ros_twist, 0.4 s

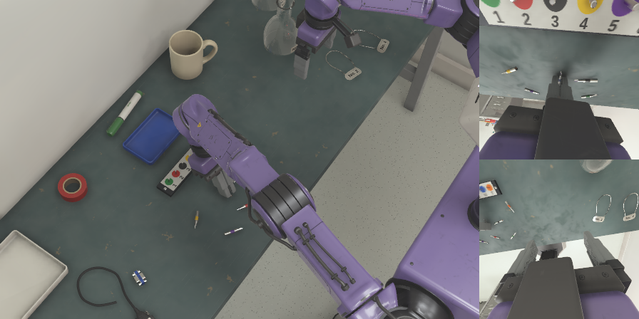R 526 -250 195, 0 0 -100, 0 -100 0, 94. L 544 43 17, -42 5 -91, -13 -99 0, 6. Camera 67 748 1546, 28 -44 -86, -82 -57 3

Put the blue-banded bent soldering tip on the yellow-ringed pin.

right_twist: {linear: {x: 0.000, y: 0.000, z: 0.000}, angular: {x: 0.00, y: 0.00, z: 0.00}}
right_gripper: {position: 0.094}
left_twist: {linear: {x: -0.024, y: -0.001, z: 0.038}, angular: {x: 0.00, y: 0.00, z: 0.63}}
left_gripper: {position: 0.000}
